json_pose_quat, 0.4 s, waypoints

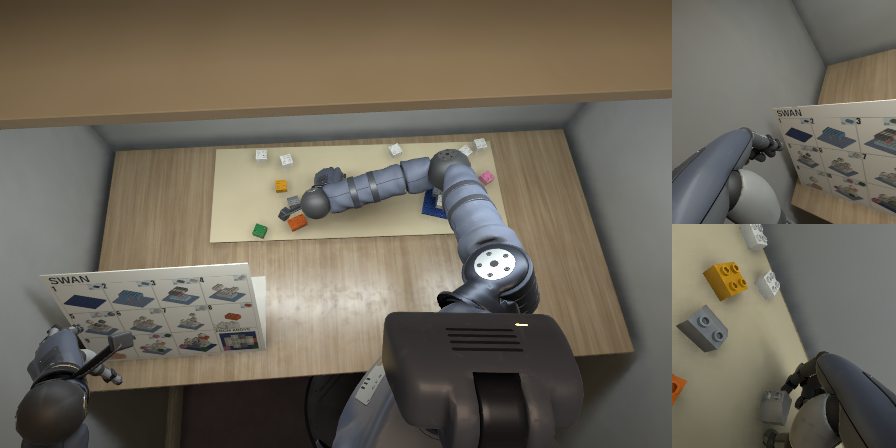R 508 -315 32, -26 -37 -89, 82 -57 0, 27, tips 15 18 124, 15 76 125, 6 44 74, -10 41 66, -21 39 59. L 503 314 340, 0 0 -100, -100 0 0, 96, tips 15 12 123, 21 -106 124, 4 -106 125, -13 -107 122, -28 -104 102. Camera 167 85 1098, 24 -29 -93, -74 -68 2
{"right": {"position": [0.508, -0.315, 0.032], "rotation": [0.109, 0.861, 0.452, -0.206], "gripper": 0.027, "thumb": [0.015, 0.018, 0.124], "index": [0.015, 0.076, 0.125], "middle": [0.006, 0.044, 0.074], "ring": [-0.010, 0.041, 0.066], "little": [-0.021, 0.039, 0.059]}, "left": {"position": [0.503, 0.314, 0.340], "rotation": [0.000, 0.707, -0.707, 0.000], "gripper": 0.096, "thumb": [0.015, 0.012, 0.123], "index": [0.021, -0.106, 0.124], "middle": [0.004, -0.106, 0.125], "ring": [-0.013, -0.107, 0.122], "little": [-0.028, -0.104, 0.102]}}

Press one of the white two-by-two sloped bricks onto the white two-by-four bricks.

{"right": {"rotation": [0.107, 0.866, 0.442, -0.208], "gripper": 0.016, "thumb": [0.015, 0.025, 0.124], "index": [0.015, 0.067, 0.126], "little": [-0.022, 0.039, 0.059]}, "left": {"position": [0.503, 0.314, 0.339]}}
